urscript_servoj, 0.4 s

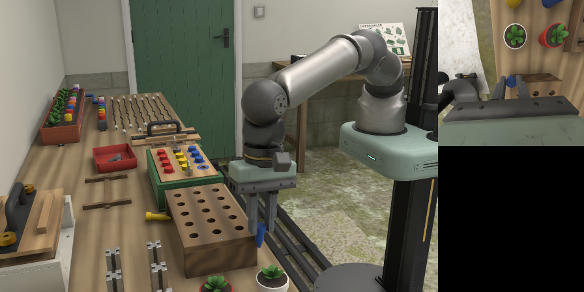R joints -49 67 -32 40 33 73 114, 612 465 99, 5 8 -100, 100 6 5, 22. Torso joints 501. Camera 849 1090 486, -24 -91 -33, -96 26 -3
servoj([-0.8505, 1.1772, -0.5523, 0.7036, 0.5701, 1.2724, 1.9887])
rq_move(205)
set_torso([0.501])

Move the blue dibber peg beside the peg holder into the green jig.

servoj([-0.8454, 0.9766, -0.5709, 0.9700, 0.5253, 1.2648, 1.8778])
rq_move(214)
